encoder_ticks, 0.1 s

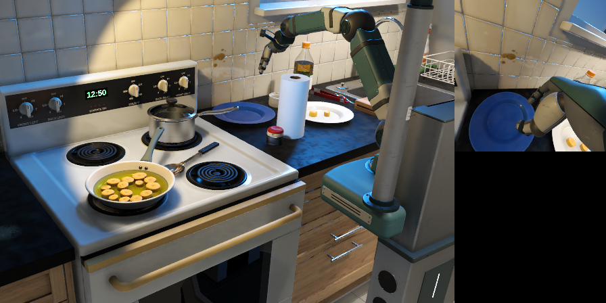R joints 6 35 71 32 33, 778 -50 229, 19 31 -93, 84 -54 0, 27, tips 15 18 124, 15 76 126, 6 43 74. Torso joints 657. Base. Camera -722 1067 725, 76 -49 -42, -53 -85 4
2121,2450,2855,2411,2426,27,15,18,124,15,76,126,6,43,74,657,0,0,2048

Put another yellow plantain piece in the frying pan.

2169,2488,2795,2431,2421,27,15,18,124,15,77,126,7,44,74,657,0,0,2048
